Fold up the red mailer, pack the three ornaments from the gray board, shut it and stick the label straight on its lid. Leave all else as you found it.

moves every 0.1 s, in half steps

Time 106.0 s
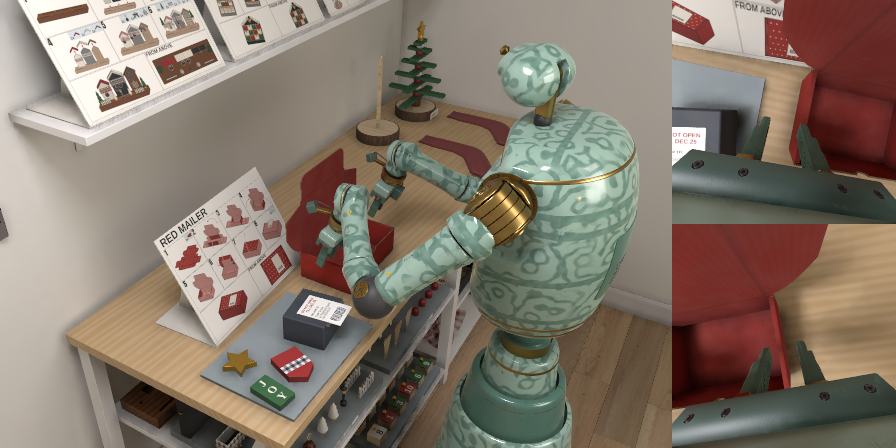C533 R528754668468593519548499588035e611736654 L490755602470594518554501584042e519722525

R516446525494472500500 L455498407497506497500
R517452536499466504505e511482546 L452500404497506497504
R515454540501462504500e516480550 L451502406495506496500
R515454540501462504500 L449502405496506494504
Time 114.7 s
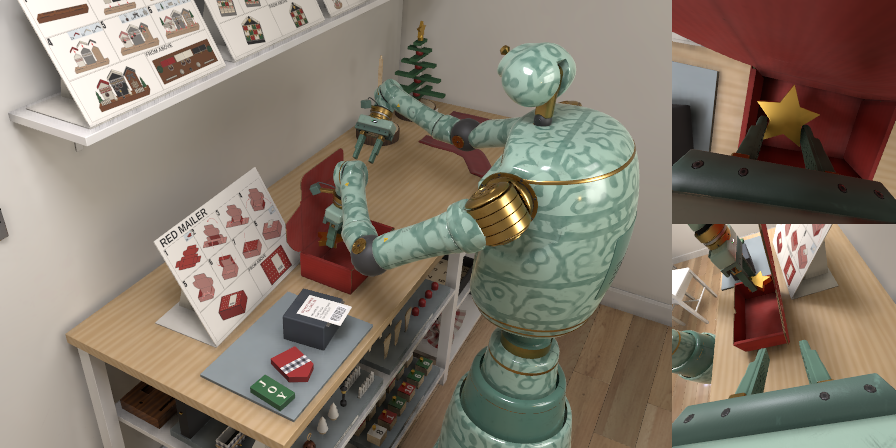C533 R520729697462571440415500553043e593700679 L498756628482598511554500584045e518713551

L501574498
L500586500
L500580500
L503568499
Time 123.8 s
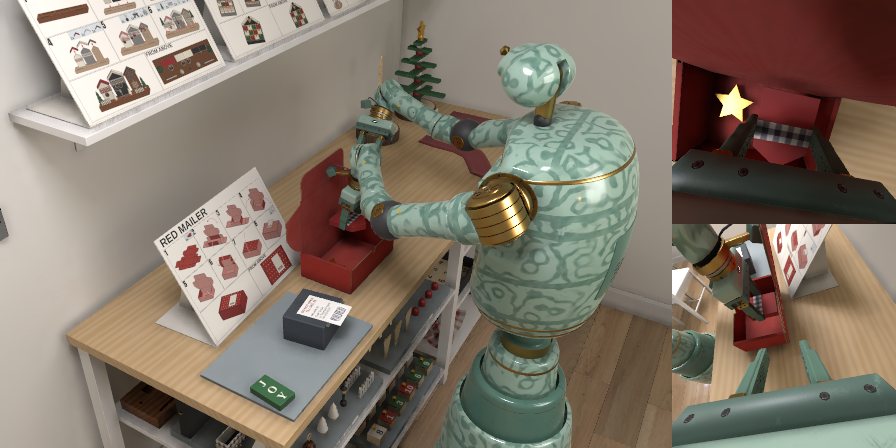C533 R520729697462571440415500553043e593700679 L509756652482598511553500585069e530705575

L500574500
L501588498
L501582498
L501566498
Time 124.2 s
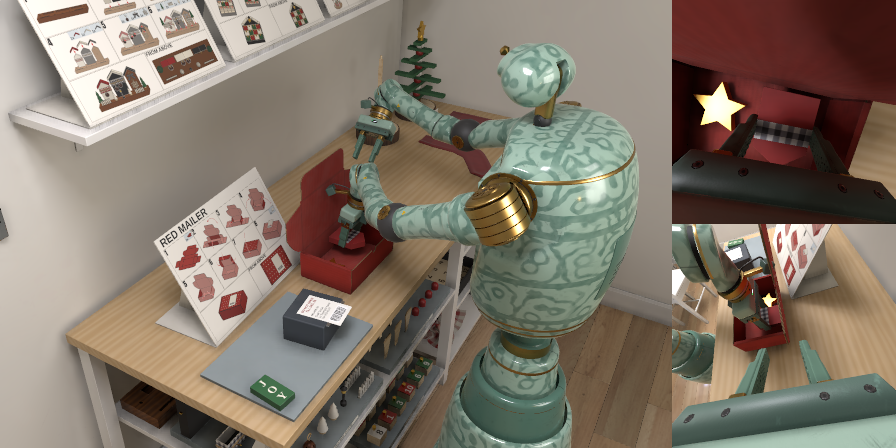C533 R520729697462571440416500553043e593700679 L509773652482598510553501585069e535708577

L501550498
L500530500
L500514500500500500510
hold
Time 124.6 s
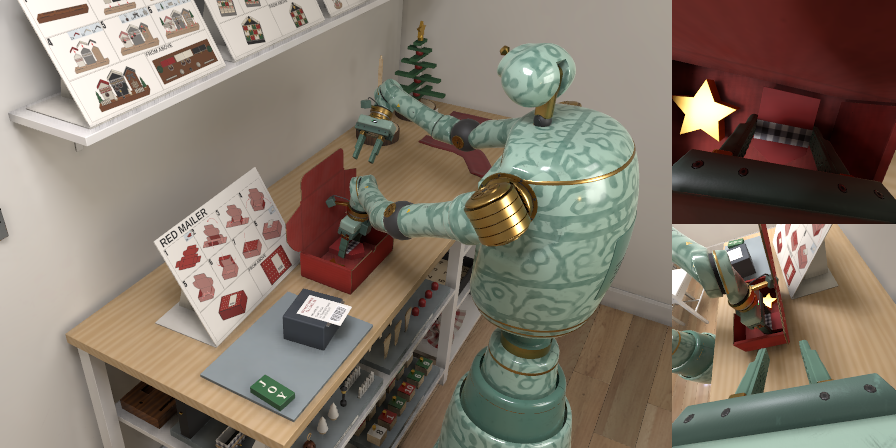C533 R520729697462571440415500553043e593700679 L509780652482598511553500585071e538708579

hold
hold
L501494498
L503470497
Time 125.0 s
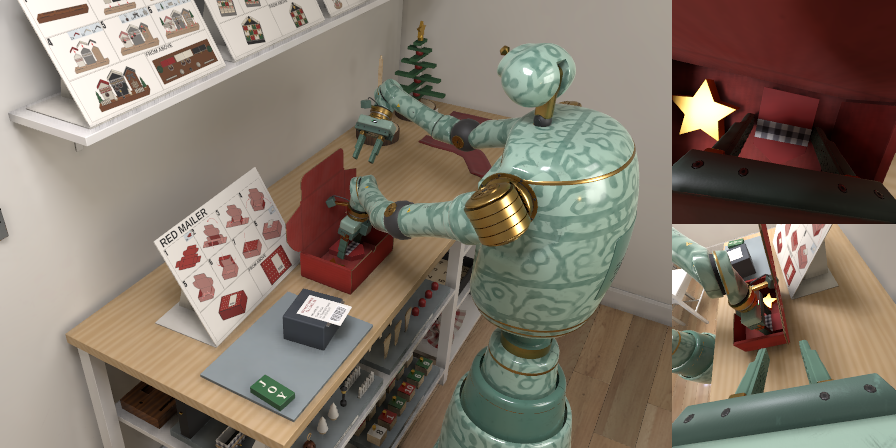C533 R520729697462571440415500553043e593700679 L509780652482598511553500585079e538708579

L508440495
L519418488e466510464
L526410480e466508464
L522416468e471510464
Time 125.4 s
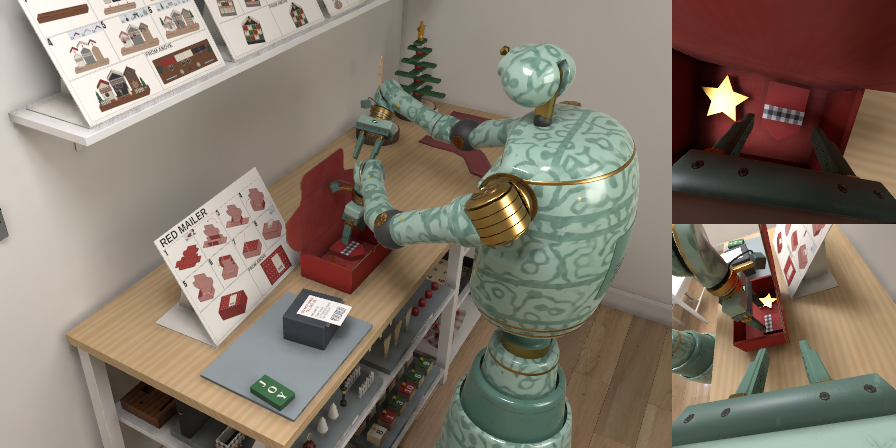C533 R520729697462570440415500553043e593700680 L512764650482598511553500585079e531710572

L510430455
L487456436
L465478419498502499497
L452490410
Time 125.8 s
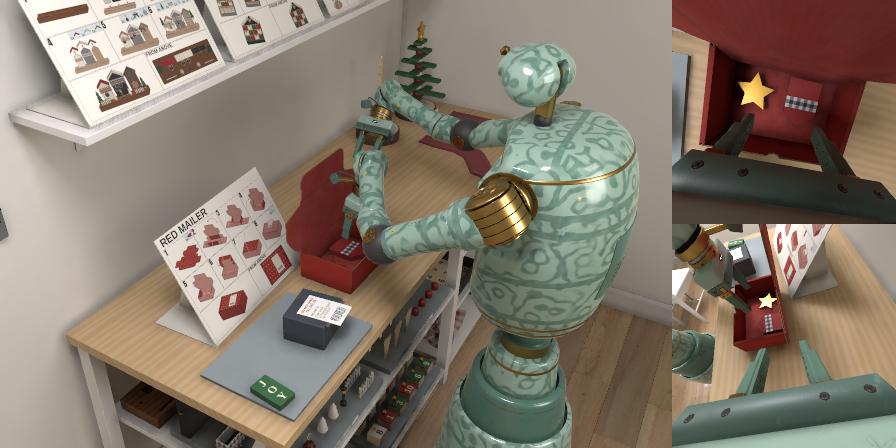C533 R520729697462570440415500553043e593700680 L510754637482598512554500584076e524714560

L449494407
L448496404499502497500
L448496404499502497497
L448496404
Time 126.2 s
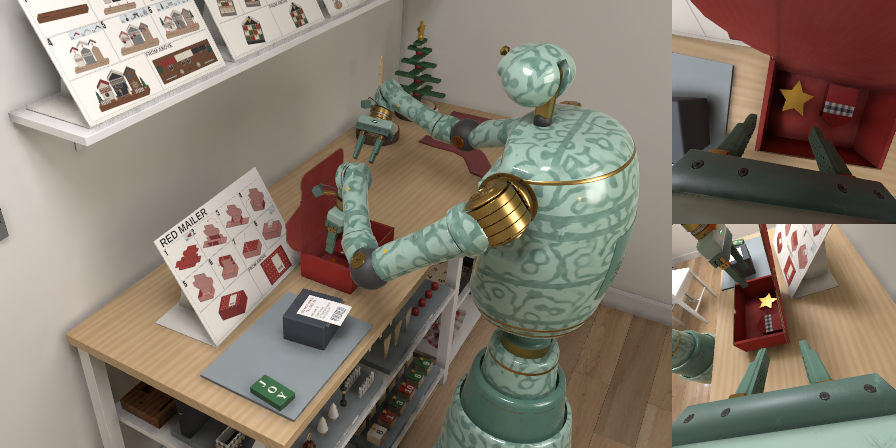C533 R520729697462570440415500553043e593700679 L499752617483598512555500583073e517717541

L449498405
L454498405500502500500
L459500402
L462500399498502499500
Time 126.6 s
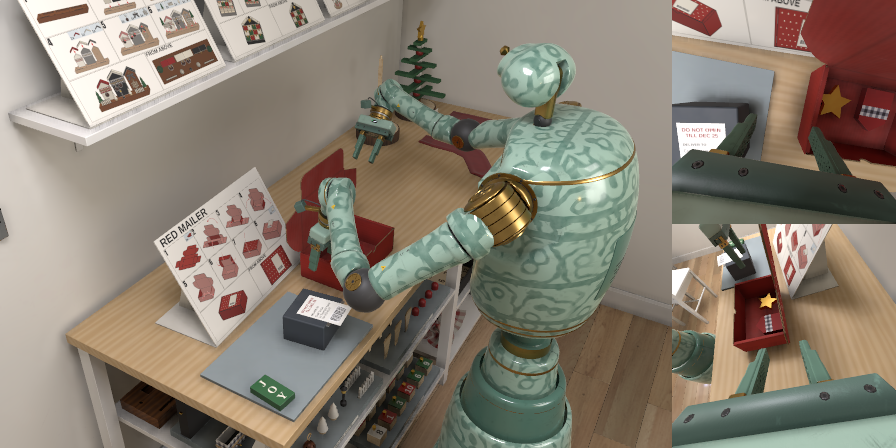C533 R520729697462570440415500553043e593700680 L489752597483598513556499583073e513716522

L467500397498502499500
L476502397e513492407
L480504397500502500500e518490409
L481504395e521482406
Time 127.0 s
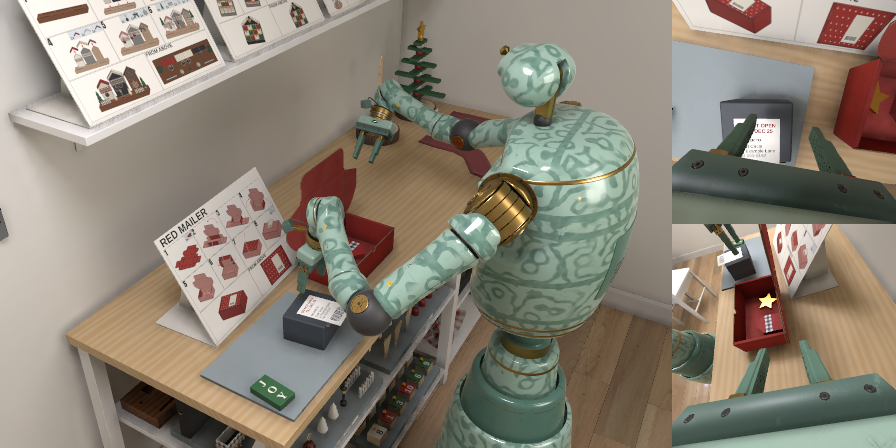C533 R520729697462570440415500553043e593700679 L483752575483598513557500582073e515714501

L481504393498502499500e525474409
L483506394498502499500
L483506394500502500500
L483504394500502500500
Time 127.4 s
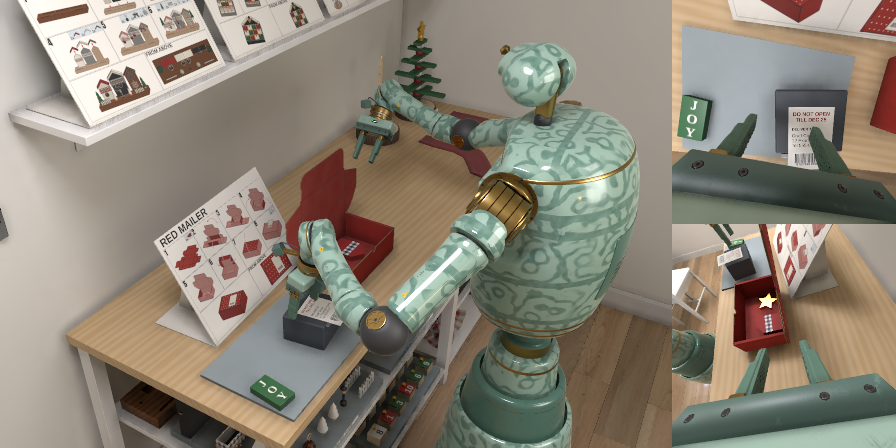C533 R520729697462570440415500553043e593700679 L479754552483598513559500581073e521707482

L483504396
L483504396500502500500
L483504394500504500500
L484504392
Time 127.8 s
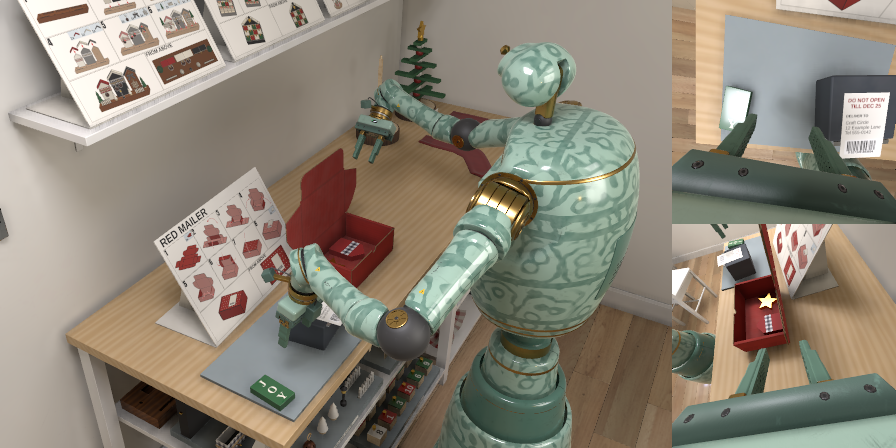C533 R520729697462570440415500553043e593700679 L475754530483598513561500579073e528693466

L484504392
L484504396498502499500
L486502410
L490498441499502502500
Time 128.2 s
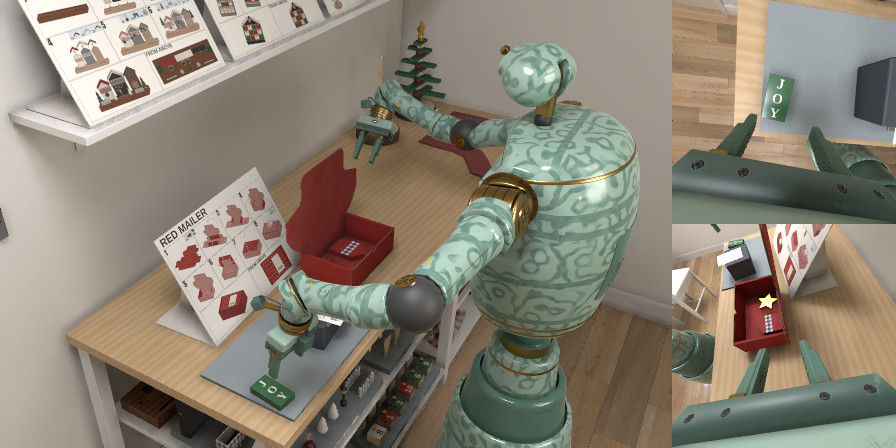C533 R520729697462571440415500553043e593700679 L471756509484598513562500578073e529669459

L493496472
L499498491
hold
hold
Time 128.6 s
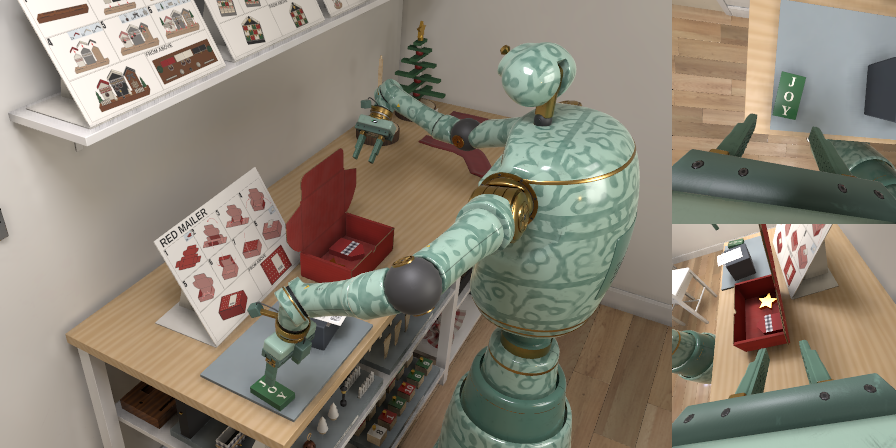C533 R520729697462571440415500553043e593700679 L470755505483598513563501578073e528664460

hold
L488524515
L475550527
L471562526500500500500
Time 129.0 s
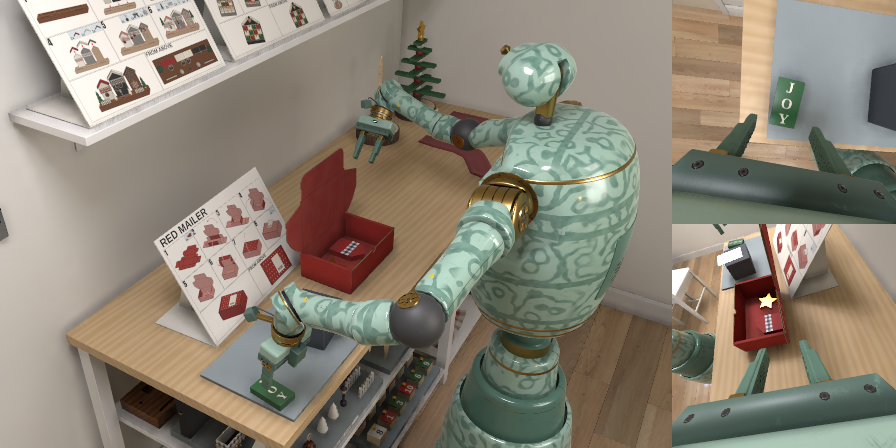C533 R520729697462571440415500553043e593700679 L467762508484598513563500578073e531681459

L473558528500502500500
L483554524
L493552514499502502500
L498550506
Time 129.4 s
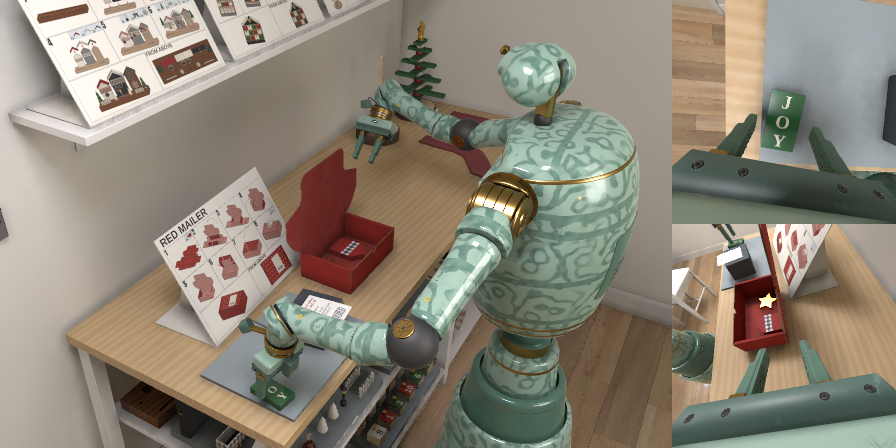C533 R520729697462571440415500553043e593700679 L464773512484598513564500577073e531700466

L499544502
L500530500
L500514500
hold
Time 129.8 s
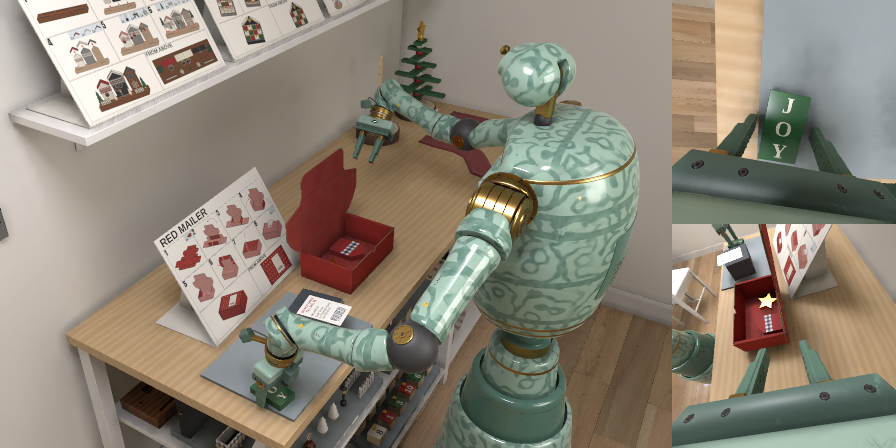C533 R520729697462571440415500553043e593700679 L463779512484598513564500577073e531704469

hold
L502498501500500500469
hold
hold
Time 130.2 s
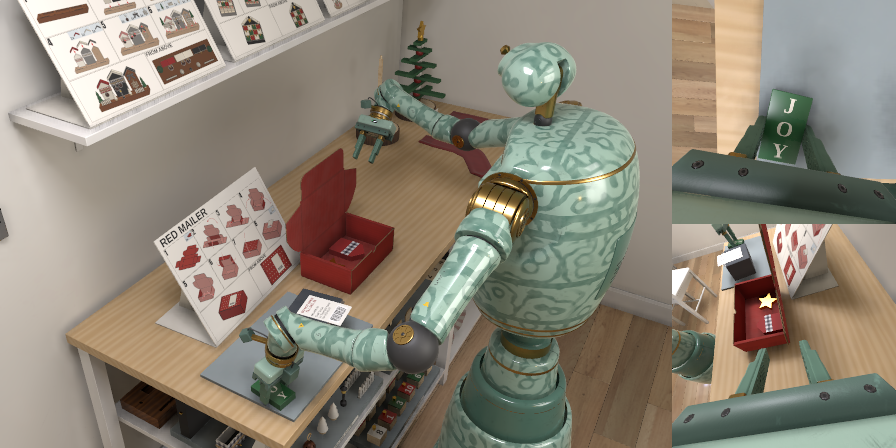C533 R520729697462571440415500553043e593700679 L463779512484598513564500577049e531704469

L501500498
hold
L501498498500500500493
L500490500
L500456500
L500420500
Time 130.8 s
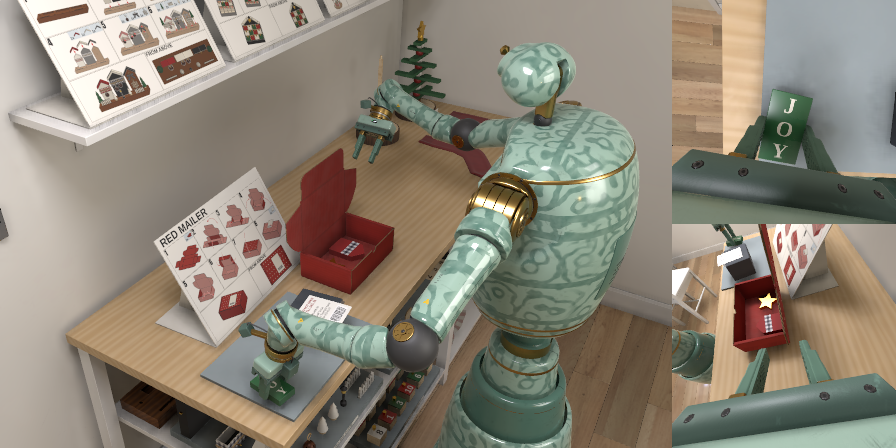C533 R520729697462571440415500553043e593700679 L463773512483598513564501577049e531702467

L502402501
L502402505
L507418522501498498500
L511440545
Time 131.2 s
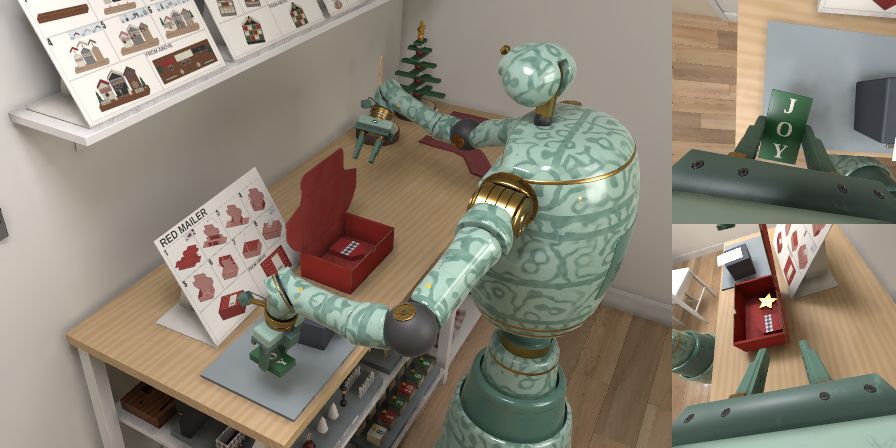C533 R520729697462571440415500553043e593700679 L464754515483598513563501578049e529689463

L518466573
L525486594500498500500
L528496606500496500500
L529498608
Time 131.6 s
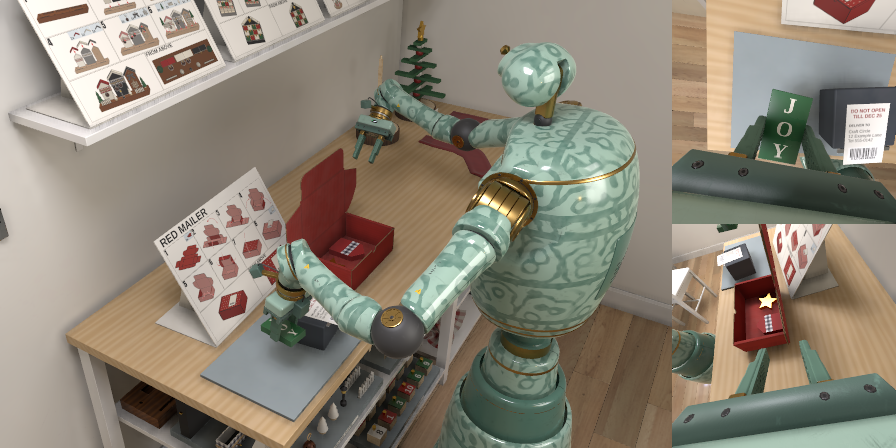C533 R520729697462571440415500553043e593700679 L470752535484598512561501579049e525697470

L529498608502498501500
L528498606502498501500e474552571
L530498605e474548578
L530498605500496500500
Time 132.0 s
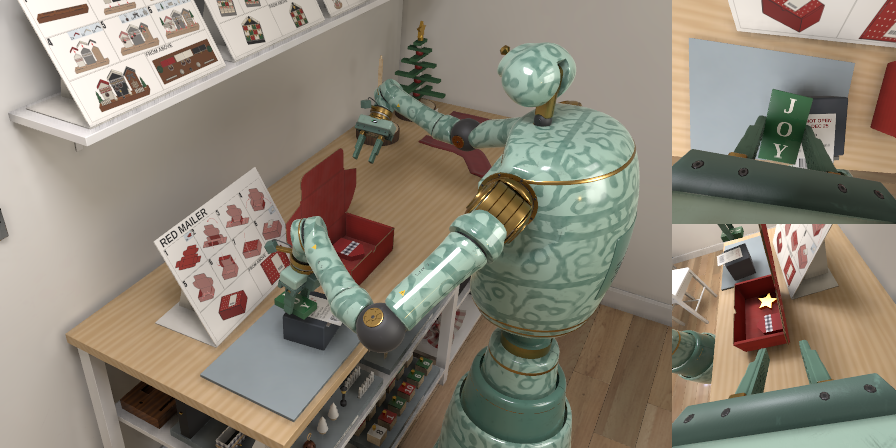C533 R520729697462571440416500553043e593700679 L476752558483598512560500580049e519708485

L529498606
L529498606
L530500605502498501500
L530500605502496501500
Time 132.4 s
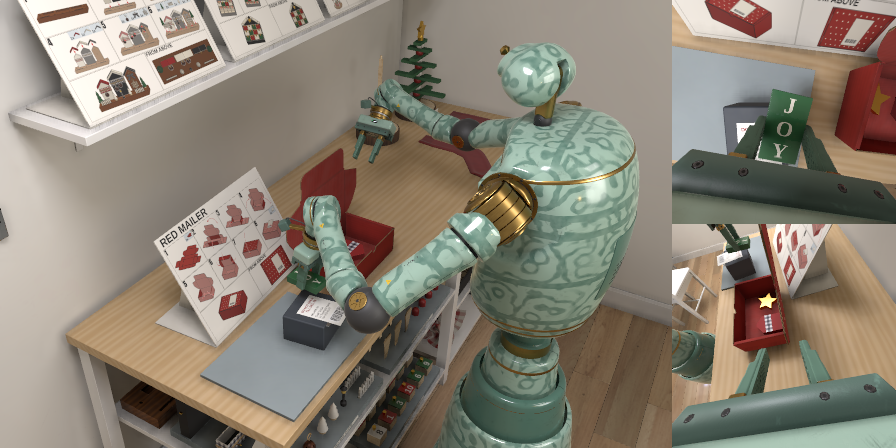C533 R520729697462571440415500553043e593700679 L482752580483598512558500581049e514713504

L533500603500496500500e494518598
L535500604
L537500603502498501500
L538502601502498501500
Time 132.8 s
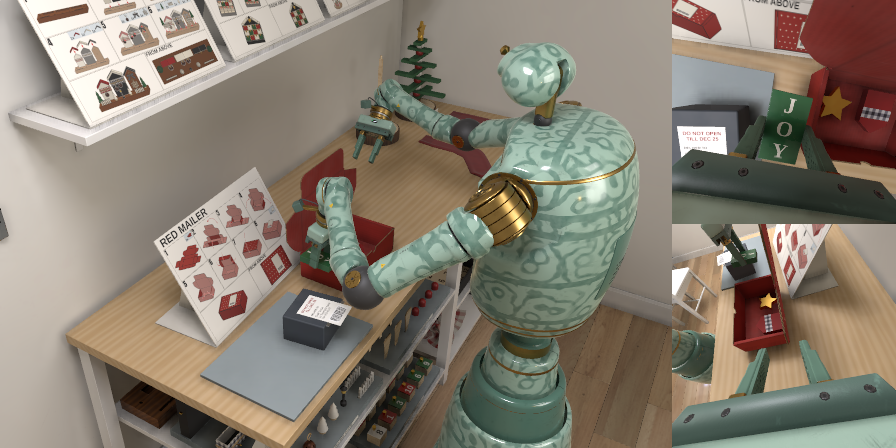C533 R520729697462571440415500553043e593700679 L490752603483598511556500583049e513716526

L540504600502498501500
L542506600502498501500
L542506600
L540506600502498501500
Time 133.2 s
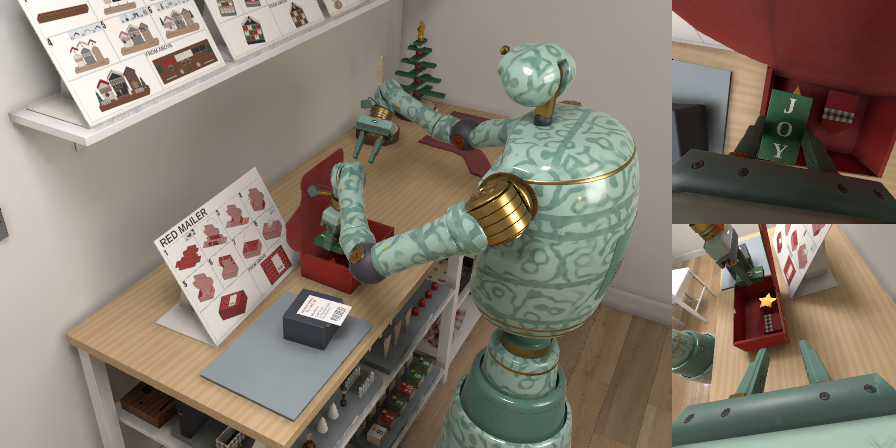C533 R520729697462571440416500553043e593700679 L498754625483598511555500584049e517715546

L540504600
L542506600502498501500
L542506596
L538504588
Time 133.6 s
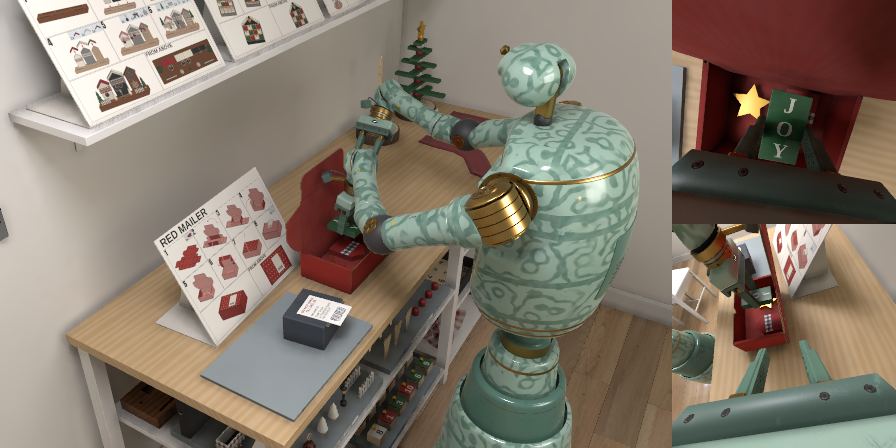C533 R520729697462571440416500553043e593700679 L507755646483598511554500584049e526709566

L523502559502500501500
L511502528
hold
hold
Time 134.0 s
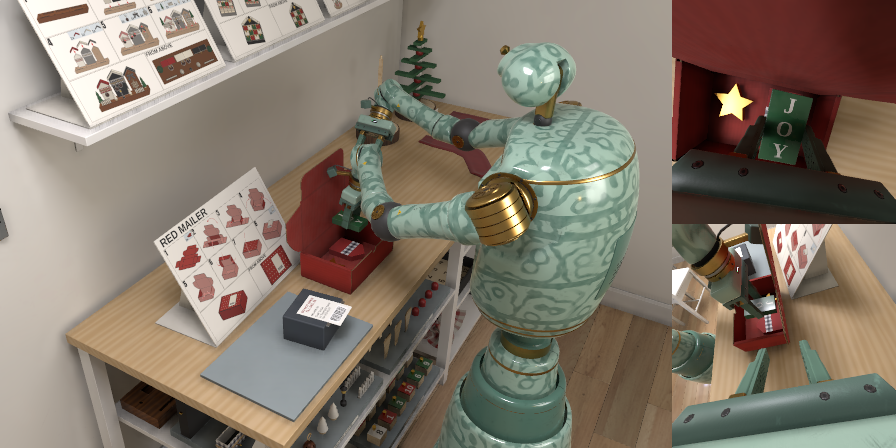C533 R520729697462571440415500553043e593700679 L509756652482598511554500584049e530706574

hold
hold
L500530500
L500562500
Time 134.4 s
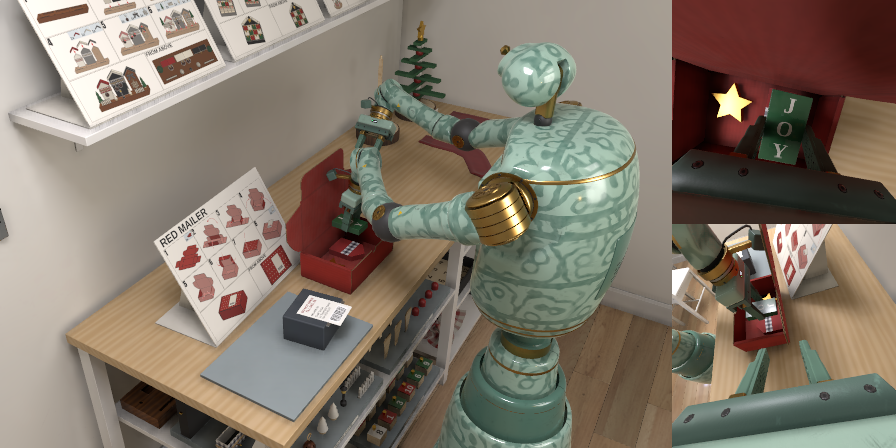C533 R520729697462571440415500553043e593700679 L509760652483598511554500584049e531706574

L500570500
L500562500
L501552498
L501542498
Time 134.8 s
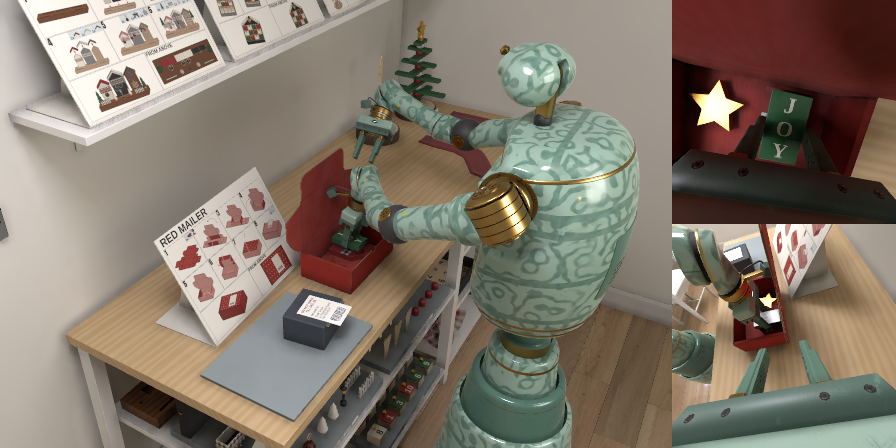C533 R520729697462571440415500553043e593700679 L509773652483598511554500584049e535708576

L501524498
L500510500500498500510
hold
hold
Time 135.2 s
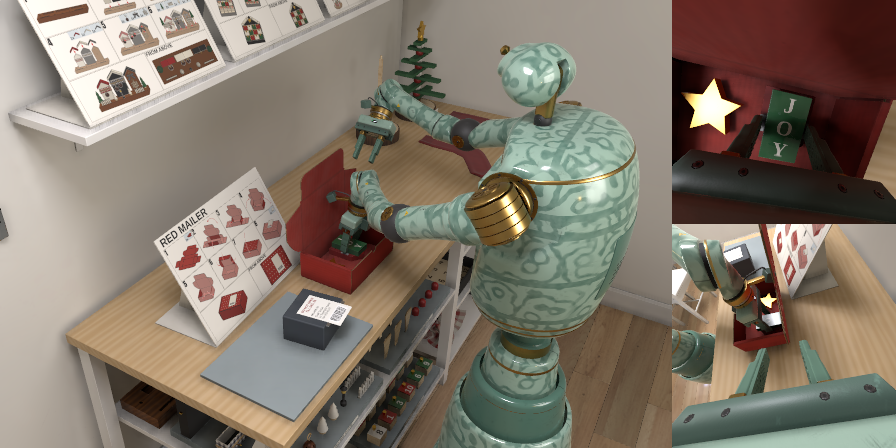C533 R520729697462571440415500553043e593700679 L509776652483598511553500585059e536709577

hold
L501494498
L503470497
L509442493
L520422486
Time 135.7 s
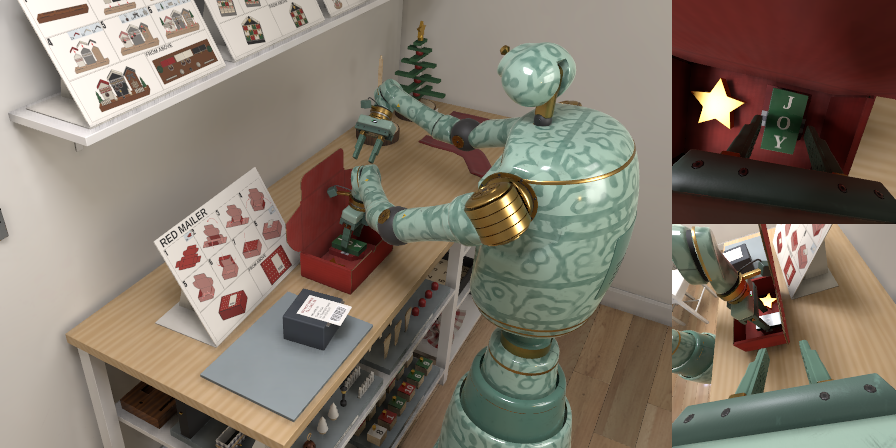C533 R520729697462570440415500553043e593700679 L510769651482598511553500585059e534709574

L526416475500502500497e472510466
L515424459501508503500
L495438443502516505496
L473454427504522506500
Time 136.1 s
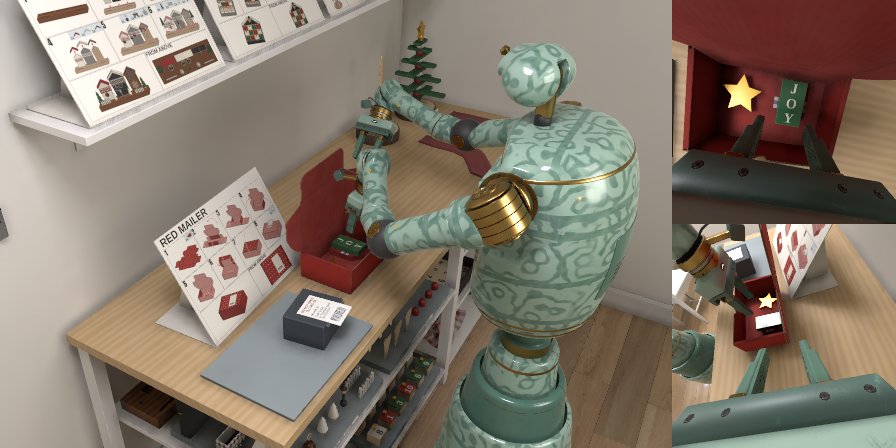C533 R520729697462570440415500553043e593700679 L513753643481597515558499581053e527713564

L456466416506526506497
L449470411506530506500
L449472413506530506497
L450472414508530507500
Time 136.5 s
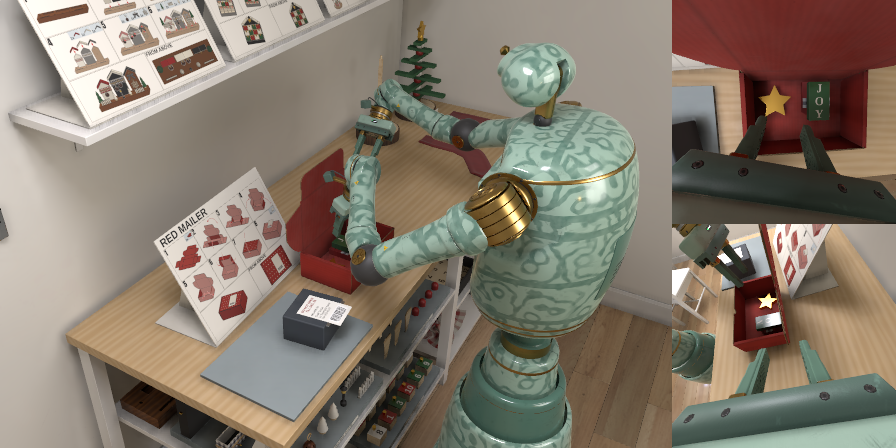C533 R520729697462570440415500553043e593700679 L503746625479595524574499567047e517716543

L452472416508530507500
L451472425508530507500
L454474439509530505497
L458478453511532504500
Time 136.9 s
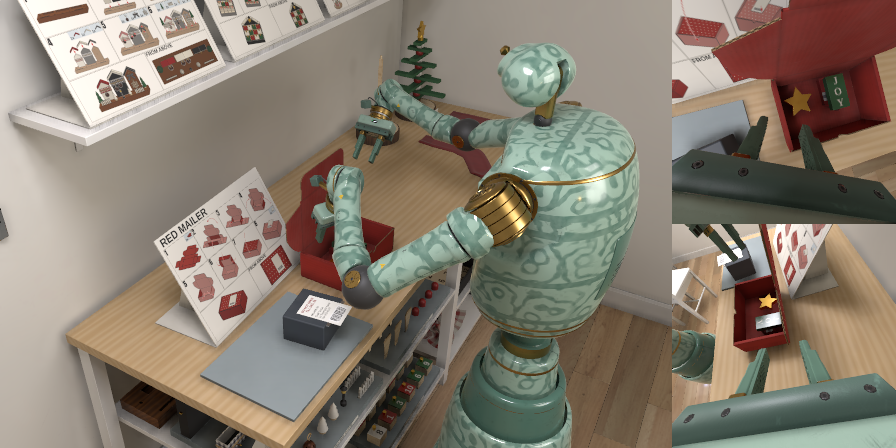C533 R520729697462570440415500553043e593700679 L493741610481592535587499549044e513715524

L459482466512532502500
L463484480512534502500
L465484491512534502500
L468486499513534500500
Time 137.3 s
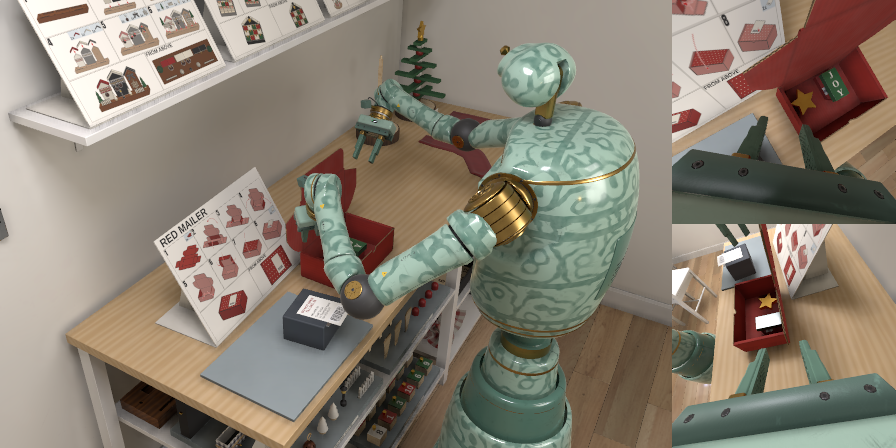C533 R520729697462571440415500553043e593700679 L484737605491588547597497525044e512714516

L468486501513534500500
L468486501513534500500
L470486502513534500500
L470488502515534501500e495496519
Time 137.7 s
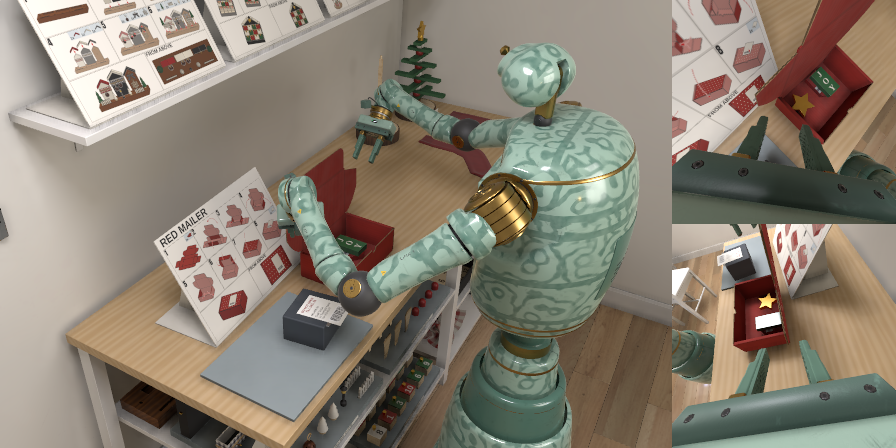C533 R520729697462571440416500553043e593700679 L477734605504583555600495500044e511712517

L470486502515536501500e493494525
L470486500513536500500e489486530
L470486500513534500500e486478533
L470486500513534500500
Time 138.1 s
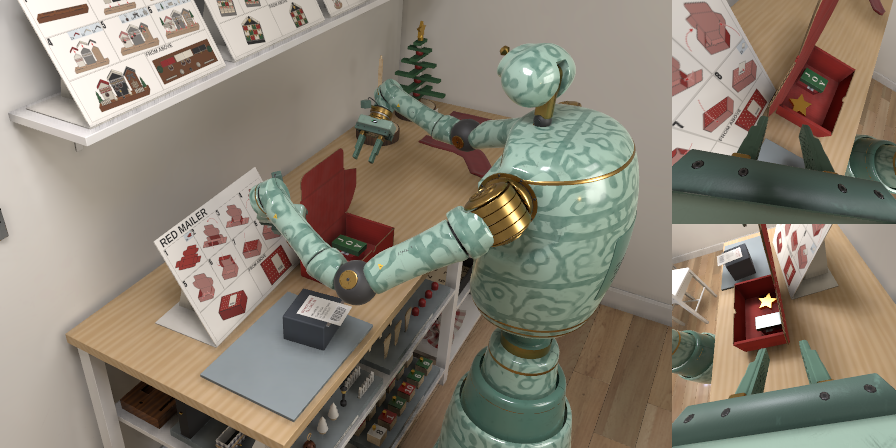C533 R520729697462571440416500553043e593700679 L471732606520577560596496473044e508709523

L470486500513534500500
L470488500513532500500
L475488499513530500500
L485492499506520500500
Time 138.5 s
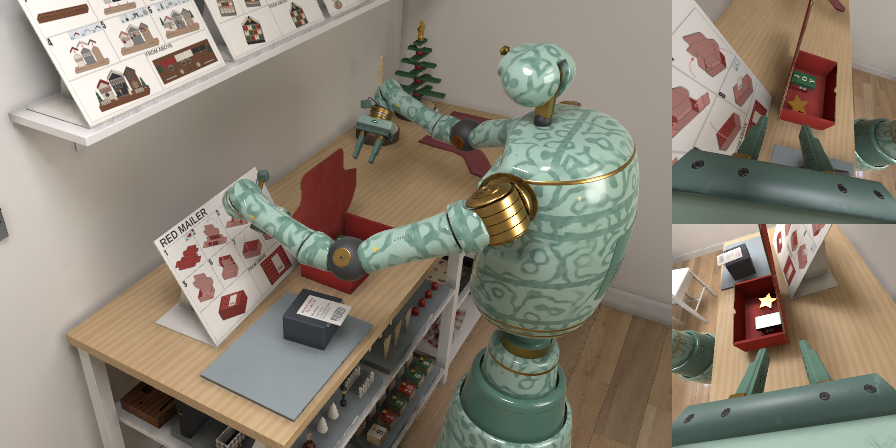C533 R520729697462571440416500554043e593700679 L464729606536571561586499450044e505700533

L494496500502508501500
hold
hold
hold
hold
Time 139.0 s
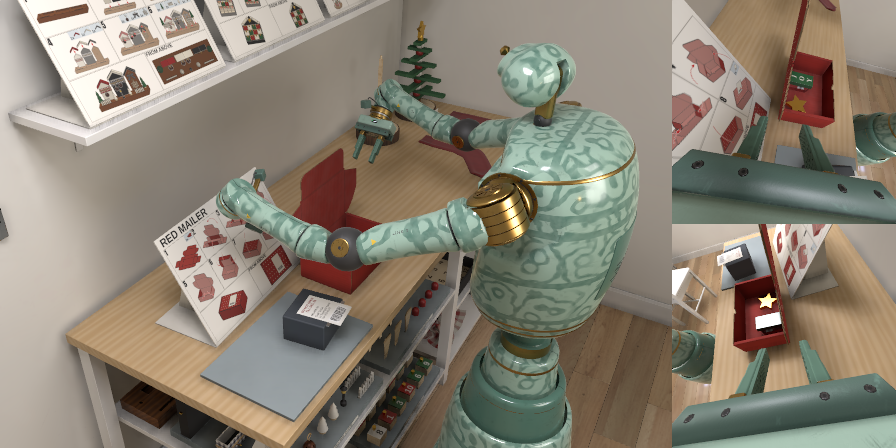C533 R520729697462571440415500553043e593700679 L464729606538571560585500447044e504698536

Re510494512
Re520492520
Re522490523
Re520488522
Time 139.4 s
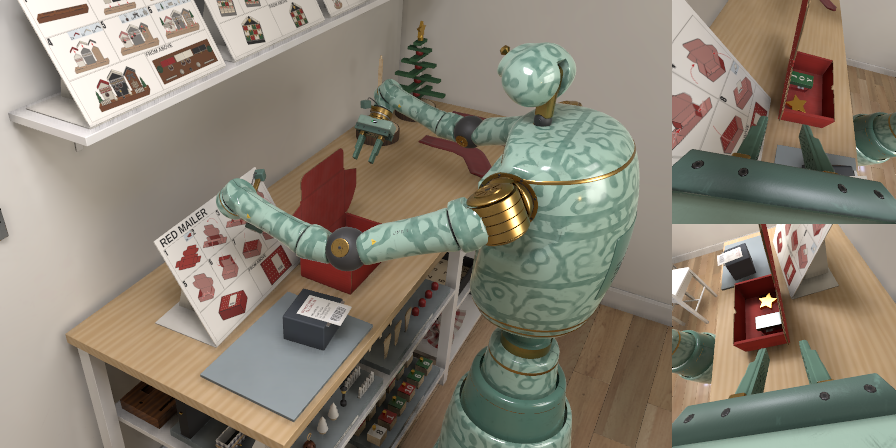C533 R520729697462571440415500553043e596699683 L464729606538571560585500447044e504698536

Re518486521
R503498499e517486519
Re512488515
hold
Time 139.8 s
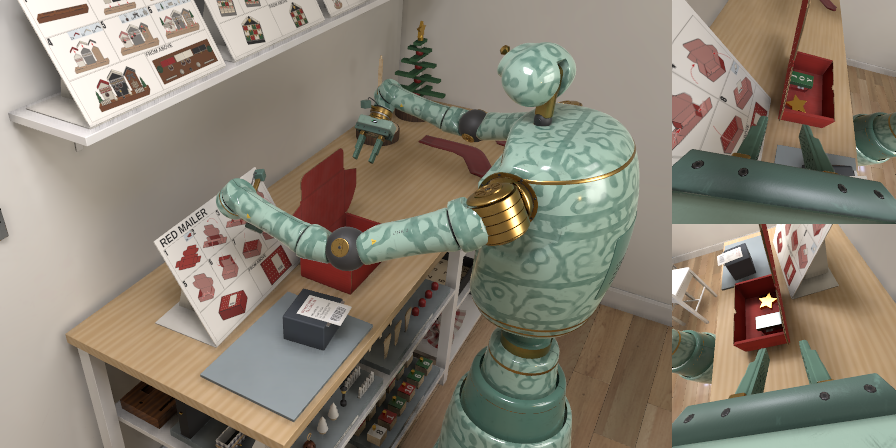C533 R520729697462571440416500553043e599696686 L464729606538571560585500447044e504698536

hold
R499502497500500500495 L504502501500500500494
R489520483499500497500 L511518517
R479536469497500497495 L518536532499500497495
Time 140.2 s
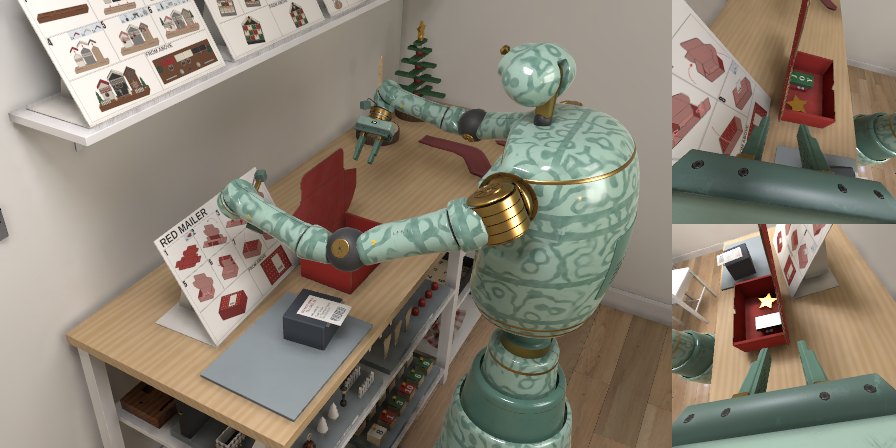C533 R519730695462571440415500553038e598696686 L465730607538571560585500447038e505699536

R473546463497500497500 L521546542497500497500
R474544465499500497500 L520542539497500497500
R484528475 L515526524
R494510487 L507510509
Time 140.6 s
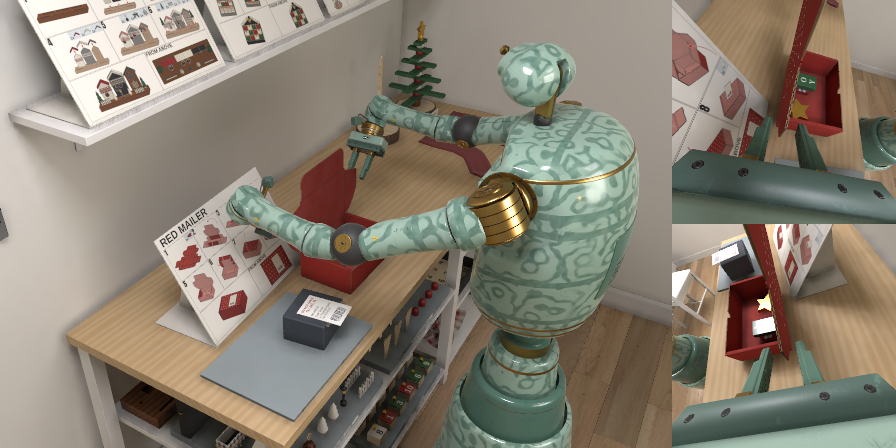C533 R514739689464570439415503553033e594699681 L468739615540571559584497447033e507700543

hold
L502500501
hold
R500500500500500500467 L500498500500500500467
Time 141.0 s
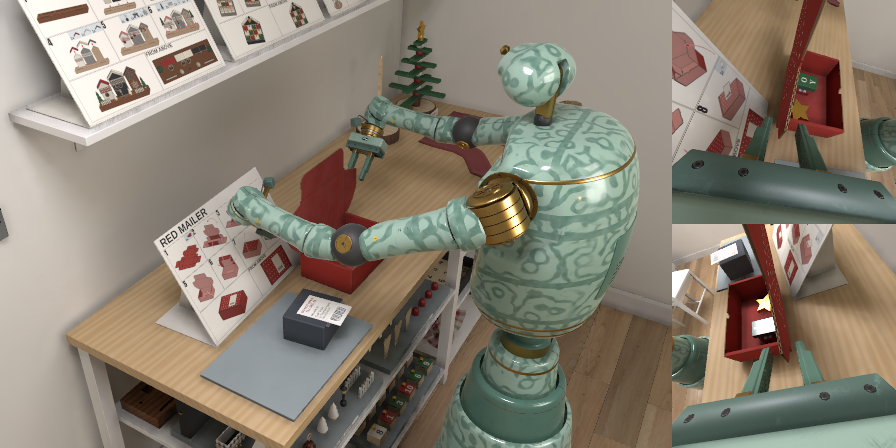C533 R514739688464571439415503553033e594699681 L469739615540571559585497447033e507701543

hold
hold
R503498499
hold
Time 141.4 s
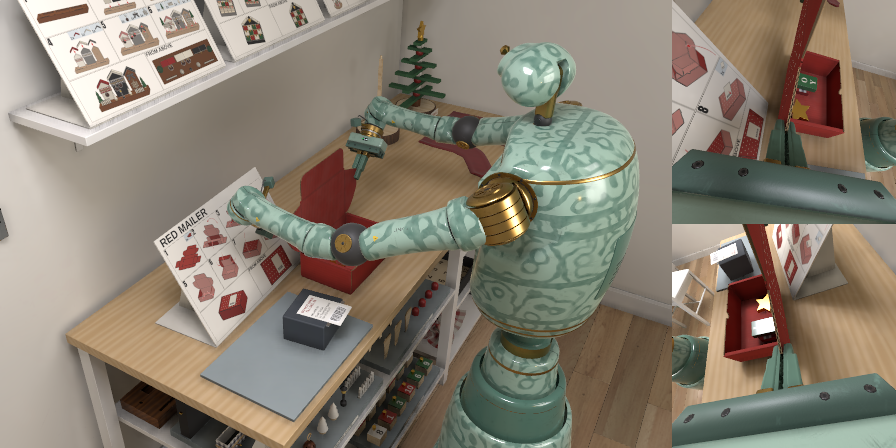C533 R514739688464571439416503553002e594699681 L468739615540571559585497447002e507700543

hold
R503498499500502500500 L503498499500496500500
R506498496500514500500 L508498496500484500500
R512496491501528498500 L513498492500472500500
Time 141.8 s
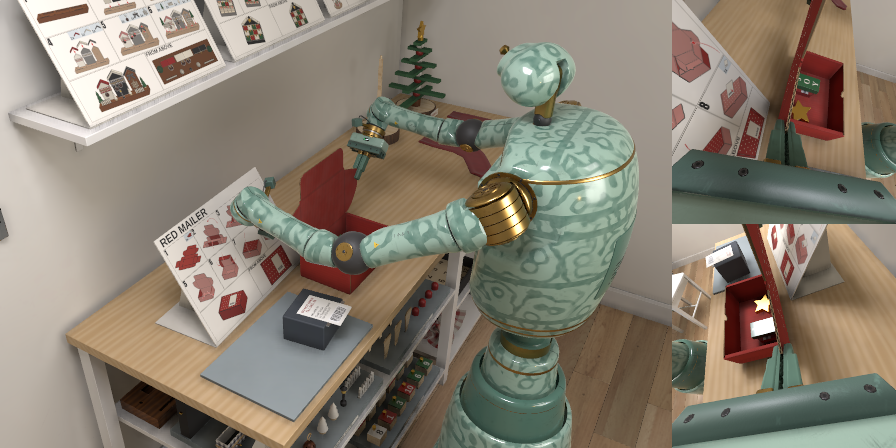C533 R514739688460571442420503559002e597702682 L469739615534571561589497454002e508703540

R517496487503536499500 L519496490500466500500
R518496485502536501500 L520496492501464503500
R516496486500536500500 L520496492501464503500
R512496485500536500500 L519496494502466501500
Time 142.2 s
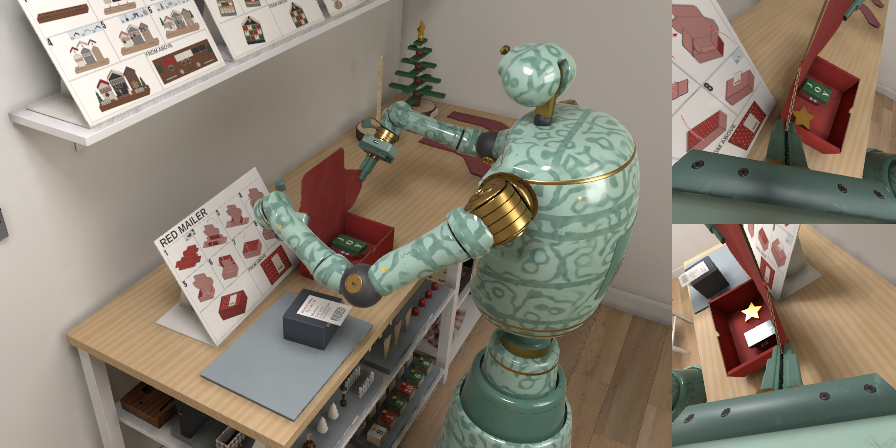C533 R517739685445571456438502579002e613712684 L473739613516571568598499479002e512714526

R512498483502536501500 L520498497502466501500
R512500483502534501500 L520498497501466503500
R513500481501534503500 L522498497501464503500
R511502481501536503500 L522500499501464503500
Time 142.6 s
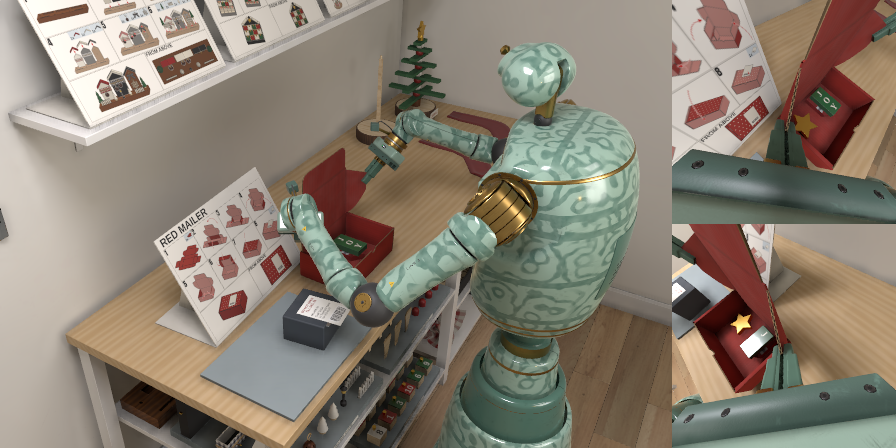C533 R520739681434571473462500592002e624717684 L477738613496571570600501506002e517720517

R509502482501536503500 L521502501503466503500
R509502482501534503500 L521502501503466503500
R507502481501534503500 L523500502504466501500
R508502479501534503500 L522500504503466503500
